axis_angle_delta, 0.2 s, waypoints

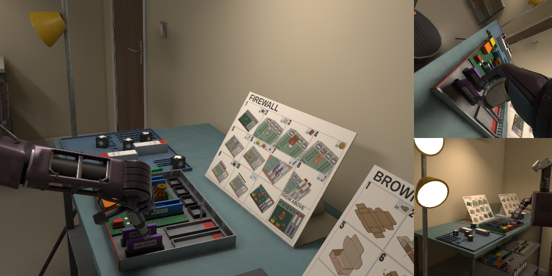R 212 -521 62, 28 -14 -95, 44 90 0, 23, tips 13 21 105, 20 57 105, 5 57 105, -9 34 49, -18 34 44. Base. Camera -286 -1088 554, 73 59 -34, 64 -77 4

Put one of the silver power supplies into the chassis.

position: 1.6 1.8 1.9; rotation: 0.78 0.49 0.39 0.1; gripper: 4.6; thumb: 0.0 -1.2 0.0; index: 0.0 1.3 0.0; middle: 0.0 1.3 0.0; ring: 0.0 -0.1 0.2; little: 0.0 -0.1 0.3
base: 0.0 0.0 0.0
